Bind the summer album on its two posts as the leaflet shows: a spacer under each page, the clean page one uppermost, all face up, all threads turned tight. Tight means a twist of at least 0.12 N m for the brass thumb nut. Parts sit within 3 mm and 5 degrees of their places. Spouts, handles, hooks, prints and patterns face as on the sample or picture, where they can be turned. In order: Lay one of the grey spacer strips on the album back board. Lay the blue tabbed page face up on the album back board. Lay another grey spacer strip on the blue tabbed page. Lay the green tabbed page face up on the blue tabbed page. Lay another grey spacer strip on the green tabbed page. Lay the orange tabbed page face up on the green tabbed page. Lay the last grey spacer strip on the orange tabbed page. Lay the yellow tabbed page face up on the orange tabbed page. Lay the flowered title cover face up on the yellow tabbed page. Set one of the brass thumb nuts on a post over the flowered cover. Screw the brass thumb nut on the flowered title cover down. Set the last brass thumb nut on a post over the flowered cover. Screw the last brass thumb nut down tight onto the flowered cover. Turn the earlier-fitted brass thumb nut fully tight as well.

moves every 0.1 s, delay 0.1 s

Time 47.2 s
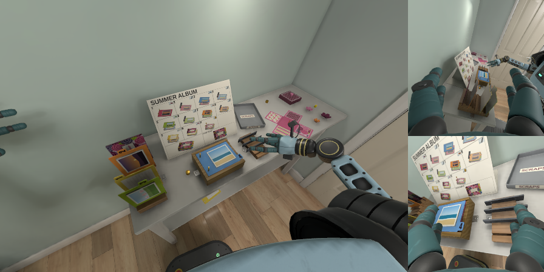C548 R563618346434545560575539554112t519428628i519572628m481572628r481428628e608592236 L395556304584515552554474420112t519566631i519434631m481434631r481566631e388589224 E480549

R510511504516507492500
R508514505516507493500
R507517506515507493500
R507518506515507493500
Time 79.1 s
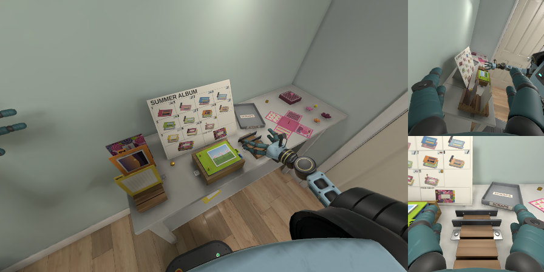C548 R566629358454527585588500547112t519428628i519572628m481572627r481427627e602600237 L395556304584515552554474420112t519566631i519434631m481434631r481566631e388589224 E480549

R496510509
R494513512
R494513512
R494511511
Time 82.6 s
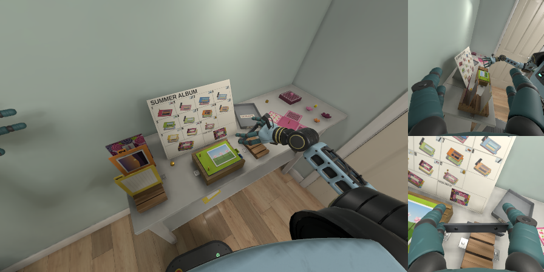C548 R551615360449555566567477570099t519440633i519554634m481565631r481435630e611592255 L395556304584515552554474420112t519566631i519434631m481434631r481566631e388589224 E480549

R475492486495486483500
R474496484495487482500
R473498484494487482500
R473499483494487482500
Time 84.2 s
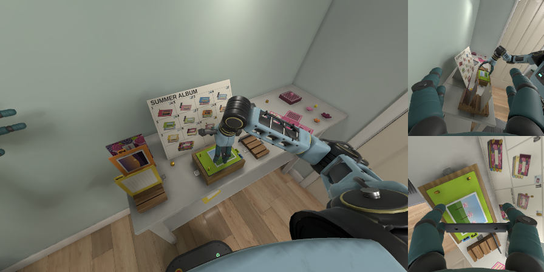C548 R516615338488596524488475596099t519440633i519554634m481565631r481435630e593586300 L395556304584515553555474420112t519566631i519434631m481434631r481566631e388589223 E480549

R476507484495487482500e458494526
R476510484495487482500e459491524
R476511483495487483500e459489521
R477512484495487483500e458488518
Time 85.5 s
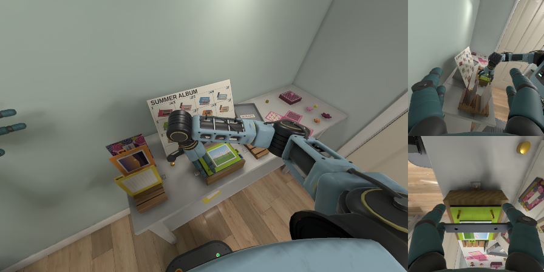C548 R499623327524596513453500588099t519440633i519554634m481565631r481435630e562580316 L395556304584515552554474420112t519566631i519434631m481434631r481566631e388589223 E480549

R498507497497501504500e503498501
R498509497e504497501
R500509499e503494502
R501508499e502494502
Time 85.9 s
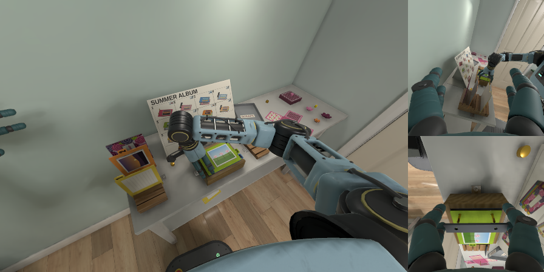C548 R499624326521597511454500589099t519440633i519554634m481565631r481435630e563579316 L395556304584515552554474420112t519566631i519434631m481434631r481566631e388589223 E480549

R501508499500500501500e502494502
R501509499e501495502
R501510500e501496502
R501511500
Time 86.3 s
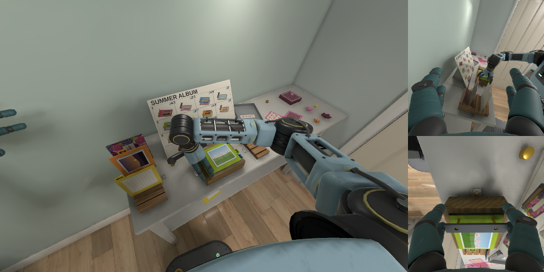C548 R498628326520597510454500589099t519440633i519554634m481565631r481435630e564577317 L395556304584515552554474420112t519566631i519434631m481434631r481566631e388589223 E480549

R501511500
R501508499t500497499i500504499m500493502r500507502
Rt500493498i500511497m500501500r500499500
Rt500490496i500516495m500505498r500495498
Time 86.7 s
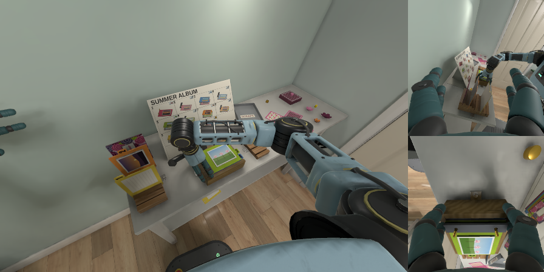C548 R498632326520597510454500589102t519438632i519556634m481565631r481434630e564577316 L395556304584515552554474420112t519566631i519434631m481434631r481566631e388589223 E480549

Ri500513495m500506498r500494498
Rm500505498r500495498
Rm500503499r500498499
Rm500501499
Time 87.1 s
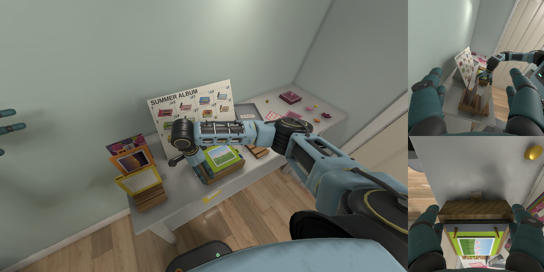C548 R498632326520597510454500589112t519430629i519570629m481571629r481429629e564577316 L395556304584515552554474420112t519566631i519434631m481434631r481566631e388589223 E480549

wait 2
R501488499e499490504
R501476500t500506503i500495503m500494503r500505503e500480507
R499463501499500501500t500512503i500489503m500489503r500511503e500467511
R497458501498500503500t500512502i500489502m500489502r500512502e501461511
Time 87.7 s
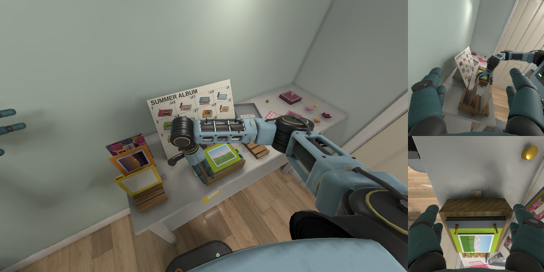C548 R498627326520597510454500589112t519432630i519569629m481569629r481431629e564572318 L395556304584515552554474420112t519566631i519434631m481434631r481566631e388589223 E480549

R493452503497500506500t500513500i500488501m500488501r500511501e502462509
R489449506496500509500t500511500i500488500m500487500r500512500e502468506
R486447508495500511500t500512500i500488500m500487500r500512500
R485447508494500512500t500512500i500488500m500488500r500512500
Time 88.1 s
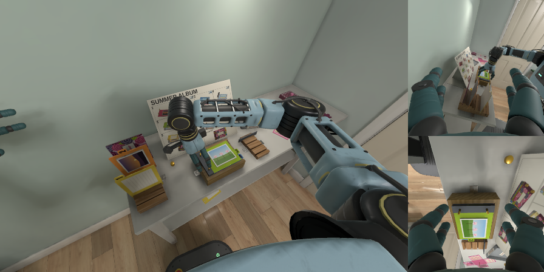C548 R495610328512599507454499589089t519449631i519554631m481554631r481446631e565560321 L395556304584515552554474420112t519566631i519434631m481434631r481566631e388589223 E480549

R485447508494499512500t500512500i500488500m500487500r500512500
R484448507494499512500t500512500i500488500m500487500r500512500
R481451505495499513500t500512500i500488500m500488500r500512500
R477455503495500513500t500512500i500488500m500488500r500512500
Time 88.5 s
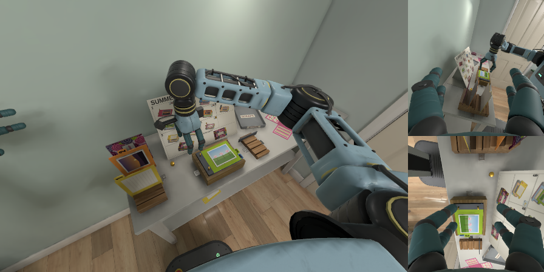C548 R490594330500600501453499588063t519462631i519542631m481541631r481458631e564556321 L395556304584515552554474420112t519566631i519434631m481434631r481566631e388589223 E480549

R471463499494500514500t500512500i500488500m500488500r500512500
R467470495494499514500t500512500i500488500m500488500r500512500
R464480492494499513500t500511500i500488500m500488500r500512500
R463487489495499512500t500506500i500488500m500489500r500512500
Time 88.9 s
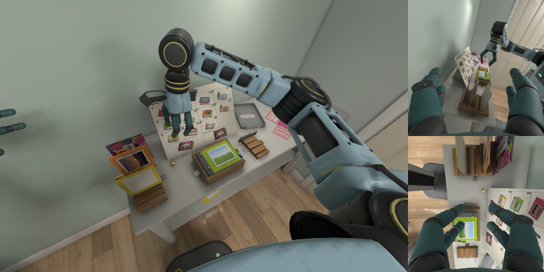C548 R480580330484599494453498588035t519477631i519528631m481527631r481472631e559553322 L395556304584515553554474420112t519566631i519434631m481434631r481566631e388589223 E480549

R464495487496500511500t500503500i500494500m500495500r500506500
R465499486496500510500e482503499
R466503485496500510500t500505498i500494498m500495498r500506498
R466505485496500509500t500501500i500498500m500498500r500502500
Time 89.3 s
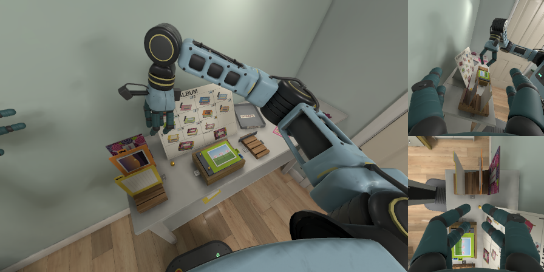C548 R466577326471595488453496588019t519483631i519518631m481518631r481482631e552554322 L395556304584515553554474420112t519566631i519434631m481434631r481566631e388589223 E480549

R466505485497500509500t500499500
R466505485497500509500e480513496
R466505485497500510500e480515495
R466505485496499510500e479512495
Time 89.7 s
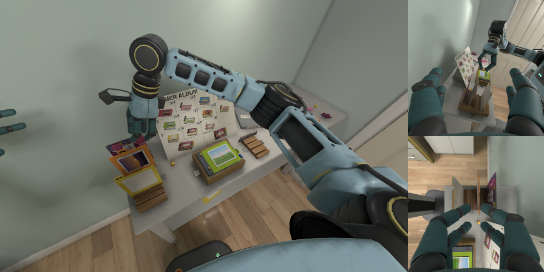C548 R452579321461591484453495588016t519484631i519516631m481516631r481484631e544557321 L395556304584515553554474420112t519566631i519434631m481434631r481566631e388589223 E480549

R467505486496499509500e482511494
R471505487497500508500
R481503491
hold
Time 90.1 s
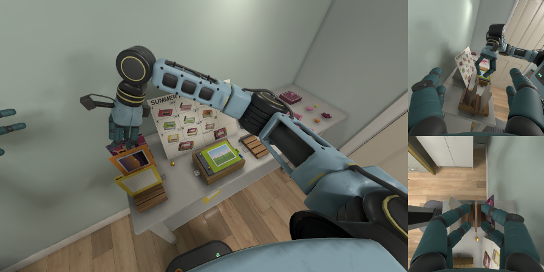C548 R440581316452585480453495588017t519484631i519516631m481516631r481483631e538560319 L395556304584515553554474420112t519566631i519434631m481434631r481566631e388589223 E480549

R499500499500500501500
hold
hold
R500505498
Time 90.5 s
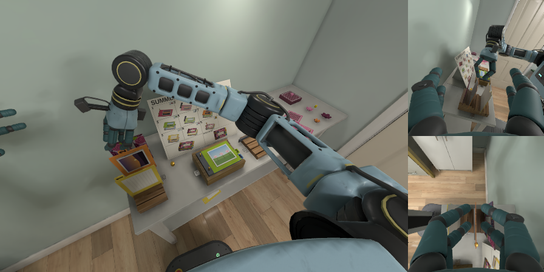C548 R439581316451585480453494588017t519484631i519516631m481516631r481483631e537561319 L396556304584515552554474420112t519566631i519434631m481434631r481566631e388589223 E480549

R498510497
R496515496
R495516497
R496516497
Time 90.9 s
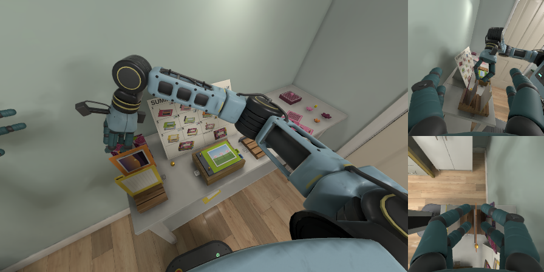C548 R438584315451585479453494588017t519484631i519516631m481516631r481483631e537562318 L395556304584515552554474420112t519566631i519434631m481434631r481566631e388589223 E480549

R497514498500500501500
R498510498
hold
hold
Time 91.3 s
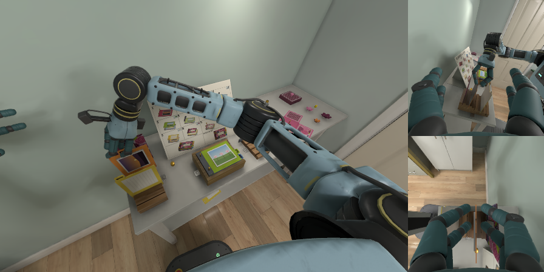C548 R436590315450584479453494588017t519484631i519516631m481516631r481483631e536565318 L396556304584515552554474420112t519566631i519434631m481434631r481566631e388589223 E480549

Rt500505500i500494500m500495500r500505500
hold
R502499499t500505500i500494500m500495500r500506500
Rt500505500i500494500m500495500r500506500
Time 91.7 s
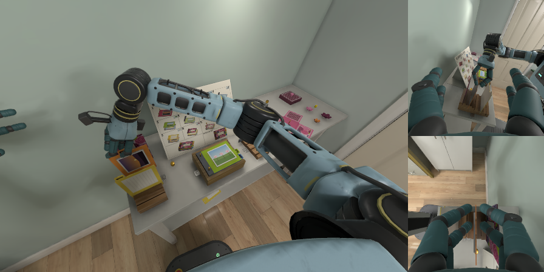C548 R436590315450584479453494588009t519487631i519513631m481513631r481486631e536565318 L396556304584515552554474420112t519566631i519434631m481434631r481566631e388589223 E480549

Rt500505500i500494500m500495500r500506500
Rt500505500i500494500m500495500r500506500
Rt500504500m500495500
Rt500506497i500489495m500489495r500511495
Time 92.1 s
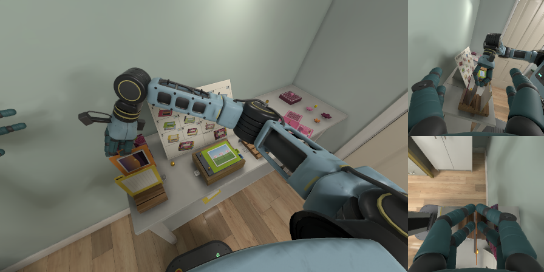C548 R436590315450584479453494588000t519493631i519507632m481508632r481493632e536565318 L395556304584515552554474420112t519566631i519434631m481434631r481566631e388589223 E480549

Rt500502498i500495497m500495497r500505497
hold
Rm500496498
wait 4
R502499500
hold
Rt500502499
hold
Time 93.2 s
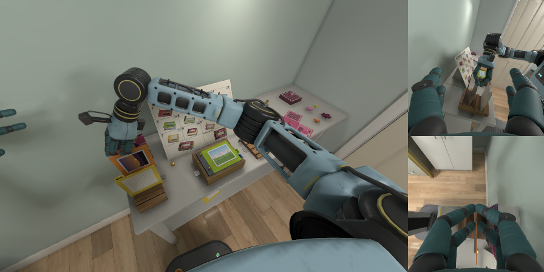C548 R436590315450584479453494588000t519493630i519506631m481508631r481493631e537565318 L396556304584515552554474420112t519566631i519434631m481434631r481566631e388589223 E480549

Ri500497498
hold
R502494499
R502484498
R504474499
R508467500
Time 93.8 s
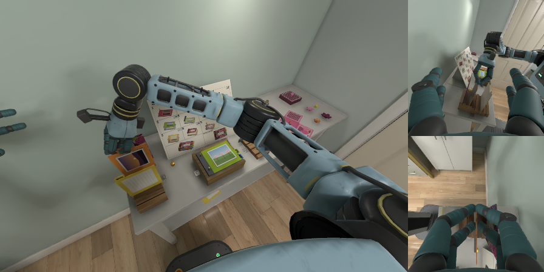C548 R436585315450584479453494588000t519493630i519506631m481508631r481493631e536563318 L396556304584515552554474420112t519566631i519434631m481434631r481566631e388589223 E480549

R518469506
R534476516
R547485524499501500500
R555490527498502500500e544501508
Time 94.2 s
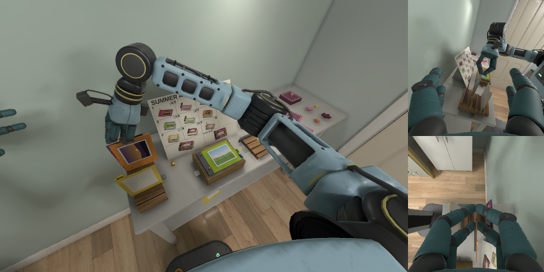C548 R443577318450584480453494588000t519493630i519506630m481508631r481493631e540560320 L396556304584514552554474420112t519566631i519434631m481434631r481566631e389589223 E480549

R557494526495504499500
R557496523490508499500
R555498518486512498500
R551499514483514498500
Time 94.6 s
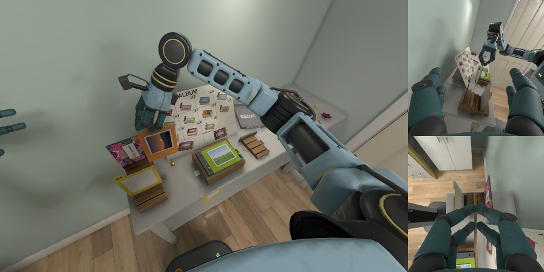C548 R464575327448582476461502592000t519493630i519506630m481508631r481493631e559563321 L395556303584515552554474420112t519566631i519434631m481434631r481566631e388589223 E480549

R548500512483515498500
R545501511482515498500
R544502510482516498500
R543503510482516499500
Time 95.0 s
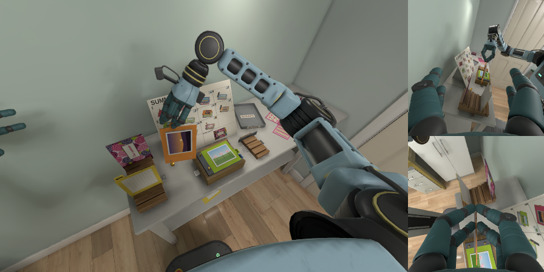C548 R480575331445577469479522595000t519493630i519506630m481508631r481493631e573566318 L395556303584515552554474420112t519566631i519434631m481434631r481566631e388589223 E480549

R542505510482515500500
R539508510483515501500e536505485
R536512511483515502500
R533515511483515504500
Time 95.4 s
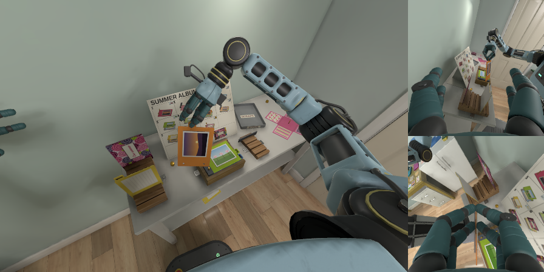C548 R492576334439571465494540592000t519493630i519506630m481508631r481493631e582568315 L395556303584515552554474420112t519566631i519434631m481434631r481566631e388589223 E480549

R531518510483515505500
R528520510483515506500
R527521510484515507500
R526522511484515507500
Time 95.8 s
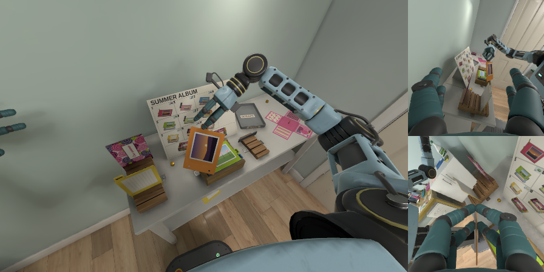C548 R503583339426557464508560580000t519493630i519506630m481508631r481493631e596571305 L395556304584515552554474420112t519566631i519434631m481434631r481566631e388589223 E480549

R526523510485515507500
R525523510484515507500
R525523510484515507500
R525523510484516507500
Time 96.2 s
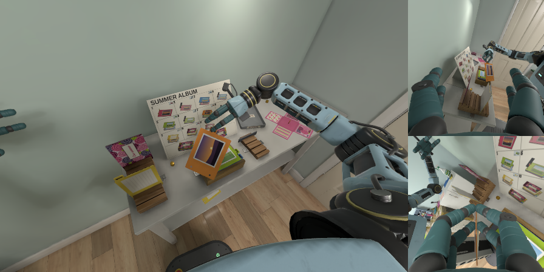C548 R510590342417545468514573567000t519493630i519506630m481508631r481493631e602573300 L395556304584515552554474420112t519566631i519434631m481434631r481566631e388589223 E480549

R525523510485516507500
R525523510485516507500
R525523509485515508500
R525523509484515508500
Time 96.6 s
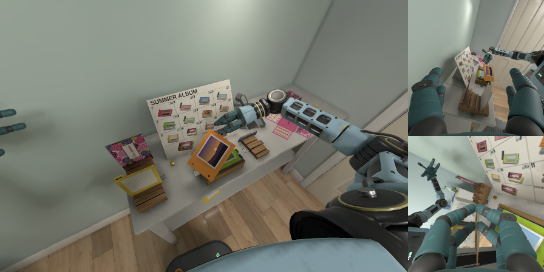C548 R520599347407531479518587546000t519493630i519506630m481508631r481493631e609573292 L395556304584515552554474420112t519566631i519434631m481434631r481566631e388589223 E480549

R525522509484515507500
R524522509484515507500e504512486
R524522509484515507500e502518484
R524523509484515508500e500523482
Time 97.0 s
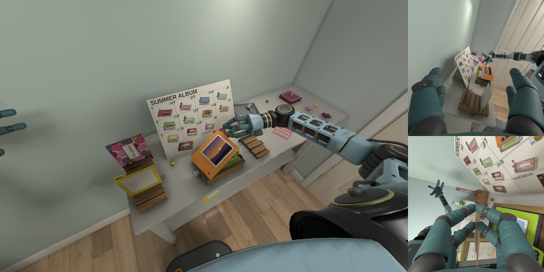C548 R528607350402519492516595525000t519493630i519506630m481508631r481493631e611576286 L395556304584515552554474420112t519566631i519434631m481434631r481566631e388589223 E480549

R524522509485515507500e499523483
R522521508486514507500e498521483
R517516506489511505500e497517488
R510509503e498510492
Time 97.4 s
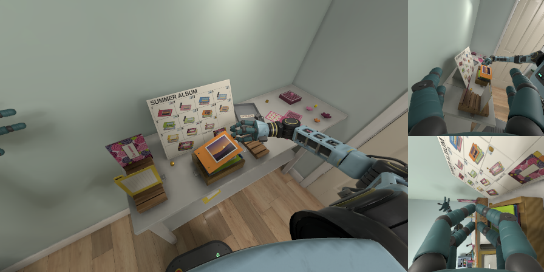C548 R536614354401510506511599506000t519493630i519506630m481508631r481493631e610583281 L395556304584515552554474420112t519566631i519434631m481434631r481566631e388589223 E480549

hold
hold
R500500499500500500500
hold
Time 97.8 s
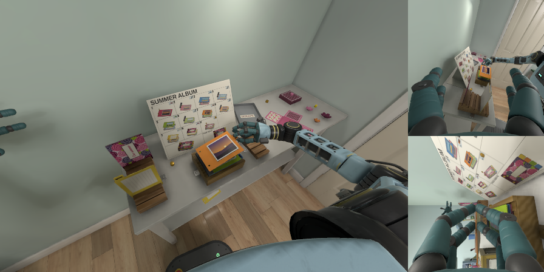C548 R537614354401510507510599504000t519493630i519506630m481508631r481493631e610584280 L395556304584515552554474420112t519566631i519434631m481434631r481566631e388589223 E480549

R500501499
R500503499
R500505500500501501500e495509498
R501507500e493512497
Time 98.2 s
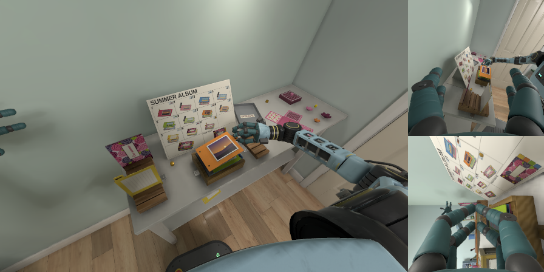C548 R537615354401510507510599504000t519493630i519506630m481508631r481493631e610584280 L395556304584515552554474420112t519566631i519434631m481434631r481566631e388589223 E480549

R501506500e494511497
hold
hold
hold
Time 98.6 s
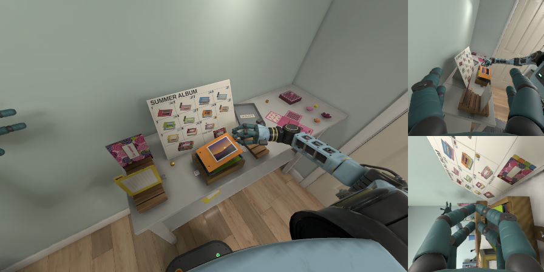C548 R537617355401509508509600504000t519493630i519506630m481508631r481493631e608588279 L395556304584515552554474420112t519566631i519434631m481434631r481566631e388589223 E480549

hold
hold
hold
R499499499
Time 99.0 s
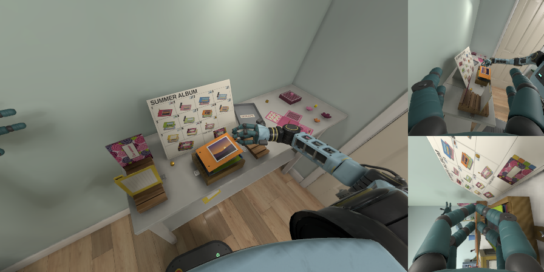C548 R537617355401509508509600504000t519493630i519506630m481508631r481493631e608588279 L395556304584515552554474420112t519566631i519434631m481434631r481566631e388589223 E480549

hold
hold
hold
hold
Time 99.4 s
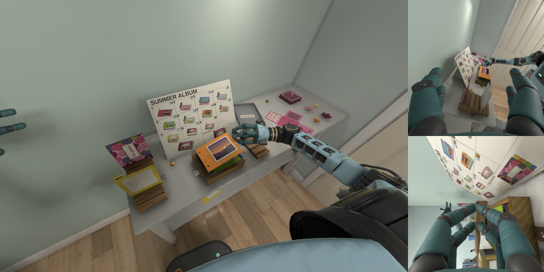C548 R537617355401509508509600504000t519493630i519506630m481508631r481493631e608588279 L395556304584515552554474420112t519566631i519434631m481434631r481566631e388589223 E480549

hold
hold
hold
hold
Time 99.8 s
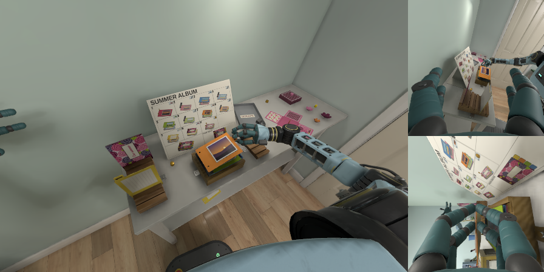C548 R537617355401509508509600504000t519493630i519506630m481508631r481493631e608588279 L395556304584515552554474420112t519566631i519434631m481434631r481566631e388589223 E480549

hold
hold
hold
hold
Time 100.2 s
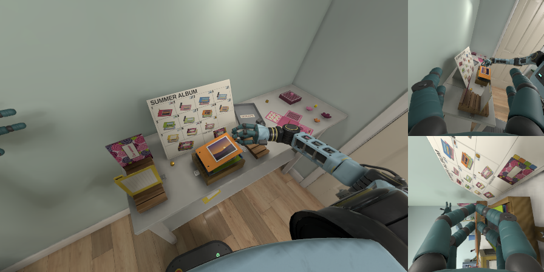C548 R537617355401509508509600504000t519493630i519506630m481508631r481493631e608588279 L395556304584515552554474420112t519566631i519434631m481434631r481566631e388589223 E480549

hold
hold
hold
hold
